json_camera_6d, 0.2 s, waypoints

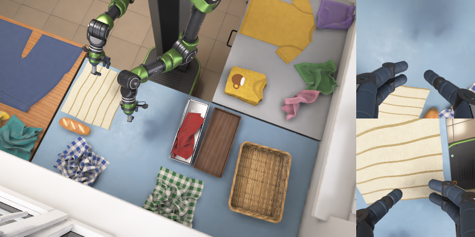R -396 -257 1201, -6 35 93, 48 -81 34, 40, tips 0 -29 146, 12 28 147, -12 28 147. L -228 -26 1162, -4 31 95, -15 94 -31, 25, tips 0 22 145, 12 -20 147, -12 -20 147. Base. Camera 1268, 1 -23 -97
{"right": {"position": [-0.396, -0.257, 1.201], "rotation": [-0.878, -0.463, 0.121, 0.475, -0.812, 0.338], "gripper": 0.040, "thumb": [0.000, -0.029, 0.146], "index": [0.012, 0.028, 0.147], "middle": [-0.012, 0.028, 0.147]}, "left": {"position": [-0.228, -0.026, 1.162], "rotation": [0.987, 0.157, -0.011, -0.153, 0.938, -0.312], "gripper": 0.025, "thumb": [0.000, 0.022, 0.145], "index": [0.012, -0.020, 0.147], "middle": [-0.012, -0.020, 0.147]}, "base": [0.000, 0.000, 0.000]}

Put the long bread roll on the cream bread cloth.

{"right": {"position": [-0.397, -0.256, 1.202], "rotation": [-0.878, -0.463, 0.121, 0.475, -0.813, 0.337], "gripper": 0.040, "thumb": [0.000, -0.029, 0.146], "index": [0.012, 0.028, 0.146], "middle": [-0.012, 0.028, 0.147]}, "left": {"position": [-0.228, -0.026, 1.163], "rotation": [0.988, 0.157, -0.012, -0.153, 0.938, -0.311], "gripper": 0.025, "thumb": [0.000, 0.022, 0.145], "index": [0.012, -0.021, 0.146], "middle": [-0.012, -0.020, 0.146]}, "base": [0.029, -0.046, 0.000]}
